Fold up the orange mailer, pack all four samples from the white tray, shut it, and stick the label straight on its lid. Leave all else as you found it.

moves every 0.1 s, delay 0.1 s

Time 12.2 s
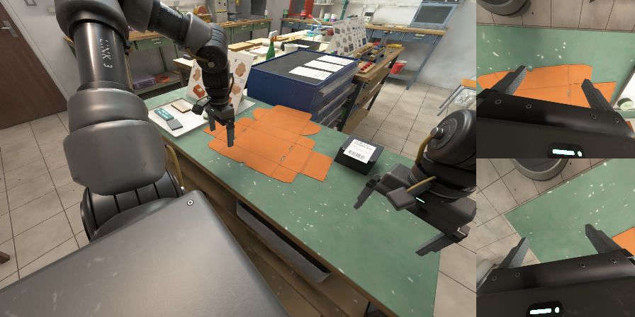C542 R576589297500600500441500581110e579487238 L483597386500600500441500581110e438495355 E554542

hold
E490502
E465506
E432512
E400518
E382521
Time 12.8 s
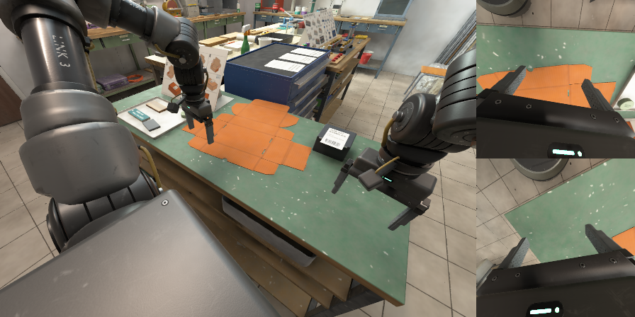C544 R563589309500600500428500569110e576487251 L457596381500600500428500569110e418494343 E544544

E381522
E398518
E430513
hold
hold
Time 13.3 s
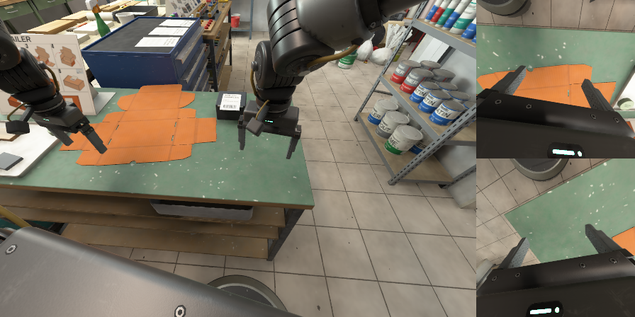C550 R514587332500600500403500523110e554485289 L386594339500600500403500523110e371492286 E514550

hold
hold
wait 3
R500498500 L500498500
R500493500e500493500 L500492500e500493500
R500485500e500485500 L500485500e500485500
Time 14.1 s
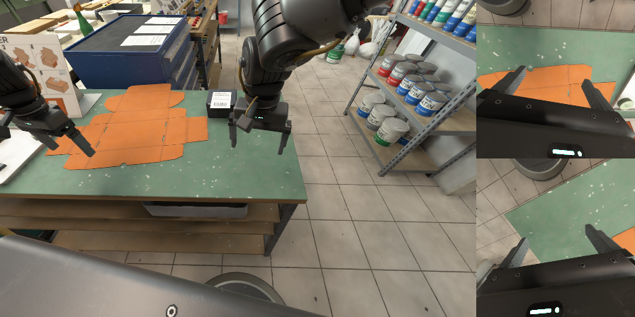C550 R511586332500600500402500520110e553485290 L383594336500600500402500520110e370492282 E512550

R500478500e500478500 L500478500e500478500
R501473499e501475498 L501473499e501475499
R501471499e501474497 L501471499e501474498
R500473500e501475498 L500473500e501475499
R500476500e500477500 L500476500e500477500
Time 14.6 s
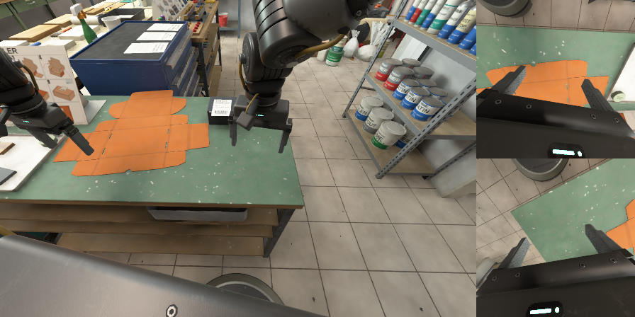C550 R511585332500600500402500520110e553485290 L383592336500600500402500520110e370493282 E512550

R500477500e500477500 L500478500e500477500
R500477500e500477500 L500478500e500477500
R500477500e500477500 L500477499e500477500
R500477500e500477501 L501477499e500477500
R500477500e500477500 L501477500e500477500
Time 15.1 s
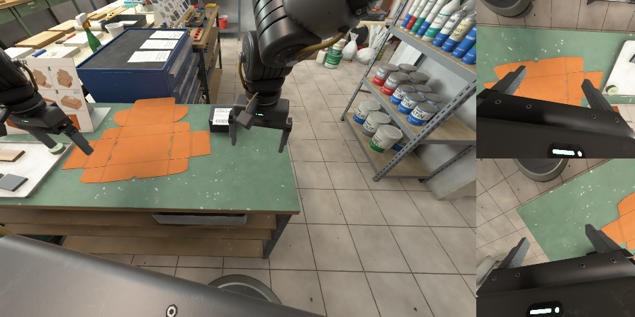C550 R511585332500600500402500520110e553485289 L383592336500600500402500520110e370492282 E512550

R500479500e500478500 L500478500e500478501
R500479500e500478500 L500478500e500478500
R501479500e500478500 L500478500e499478500
R501479499e500478501 L500480500e499479501
R501484499e500480503 L500484500e498481503
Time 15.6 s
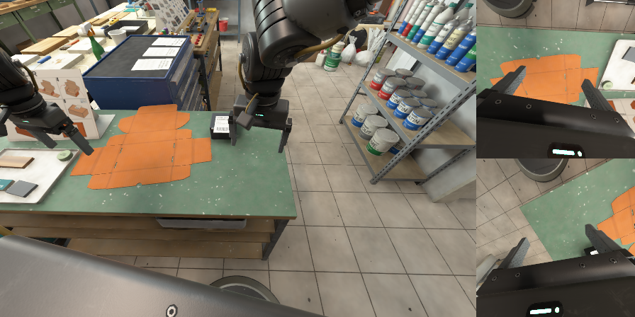C550 R511585332500600500402500520110e553485290 L383593336500600500402500520110e370492282 E512550

R500491500
L500497500
hold
R500499500
hold
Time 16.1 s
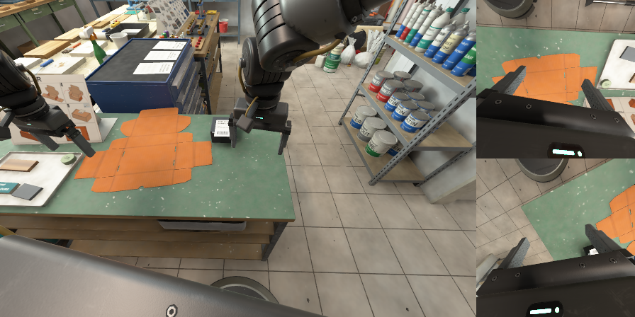C550 R511587332500600500402500520110e553485290 L383594336500600500402500520110e370492282 E512550

hold
R514505507498512509490
R528511515496524518500
R540515520495532524500
R543515520495533525500
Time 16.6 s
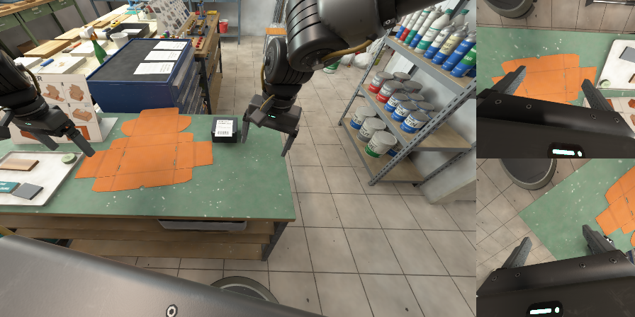C550 R518589336485599498409487539100e566488294 L383595336501600500402501520110e371492283 E512550

R540514519495533526500e594543505
R537514518495533525500e592551498
R536514518495532525500
R538514519495532524500
R539514520495532524500
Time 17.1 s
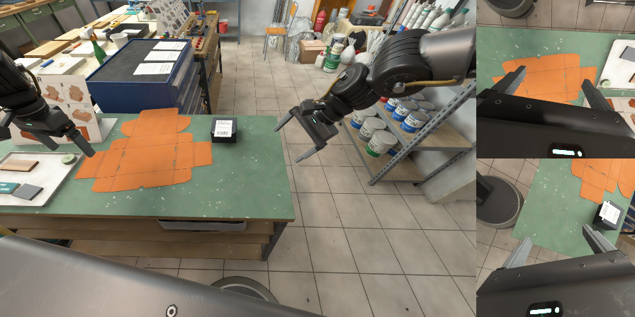C550 R536596346447584509454463581100e609509296 L383595336500600500402500520110e370493283 E512550

R539514520495533525500
R538514520495533525500
R537514519495533525500
R537514519495532525500
R538515519495532524500e528543471
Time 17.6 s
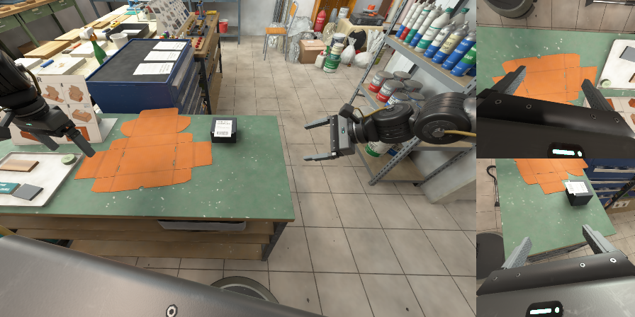C550 R554603355430560537520466592100e636534283 L382594336500600500402500520110e369492283 E512550

R538515519494532520500
R537515518491533515500
R535517515486532505500
R534519511480531496500
R532520507475529491500
